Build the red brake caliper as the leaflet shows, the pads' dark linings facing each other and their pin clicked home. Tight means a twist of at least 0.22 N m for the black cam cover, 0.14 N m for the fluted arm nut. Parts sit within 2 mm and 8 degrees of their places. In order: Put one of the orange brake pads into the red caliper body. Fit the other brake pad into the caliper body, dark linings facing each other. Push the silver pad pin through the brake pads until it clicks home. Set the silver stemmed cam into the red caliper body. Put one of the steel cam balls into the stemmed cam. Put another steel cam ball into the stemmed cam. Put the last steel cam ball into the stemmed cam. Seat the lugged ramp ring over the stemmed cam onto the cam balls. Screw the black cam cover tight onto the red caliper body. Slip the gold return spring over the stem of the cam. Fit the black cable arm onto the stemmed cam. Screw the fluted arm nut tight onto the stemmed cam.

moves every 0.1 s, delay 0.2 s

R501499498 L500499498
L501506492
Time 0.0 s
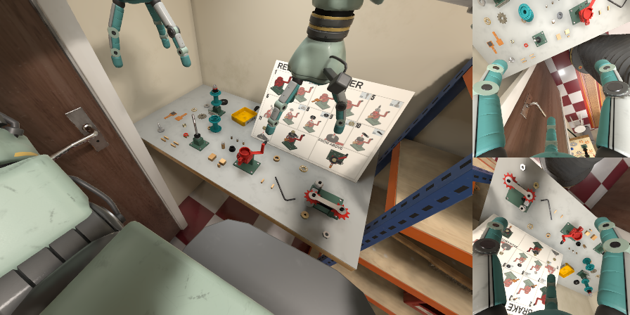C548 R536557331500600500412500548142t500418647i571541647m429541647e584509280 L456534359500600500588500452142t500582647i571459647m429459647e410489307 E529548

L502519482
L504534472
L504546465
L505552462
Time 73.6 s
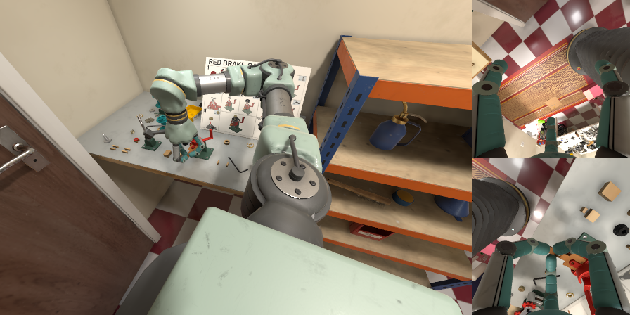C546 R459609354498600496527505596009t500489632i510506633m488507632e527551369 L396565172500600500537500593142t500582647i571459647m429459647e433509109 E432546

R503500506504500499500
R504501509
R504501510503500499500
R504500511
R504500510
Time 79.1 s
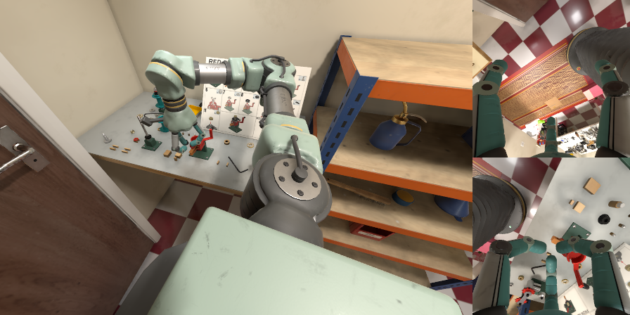C546 R460600357500600500528500596018t500483632i514508633m485509633e527549369 L396565172500600500537500593142t500582647i571459647m429459647e433509109 E432546

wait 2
R491499511500497500500t500499500i501501500m499500500
R481500525500494500500
R470503541500491500500e480494501
R464507549500488500500e471496502
R461510553501486500500e466496501
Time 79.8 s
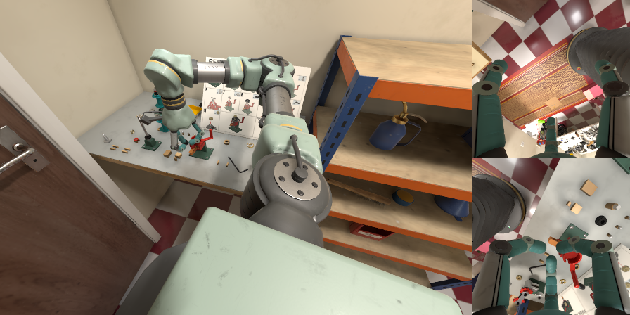C546 R458599360500600500526500597019t500483632i515509633m485509633e525548369 L396565172500600500537500593142t500582647i571459647m429459647e433509109 E432546

R461513554501485500500e462498500
R463517552501486500500
R466519547501488501500
R476524533501492501500
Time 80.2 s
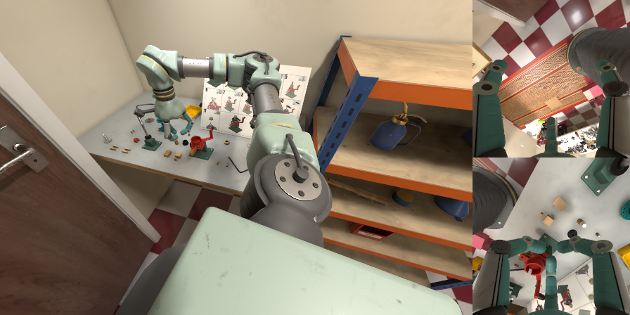C546 R445603378501600500511500599020t500482632i515509633m485509633e512546369 L396565172500600500537500593142t500582647i571459647m429459647e433509109 E432546

R486526518
R495521506
R499512501
hold
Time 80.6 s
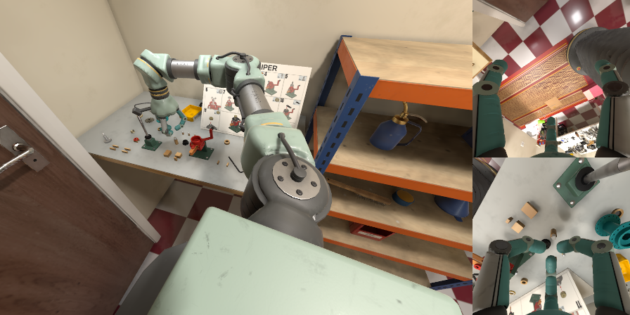C546 R437610389500600500502500600020t500482632i515509633m485509633e504548368 L396565172500600500537500593142t500582647i571459647m429459647e433509109 E432546

hold
hold
hold
hold
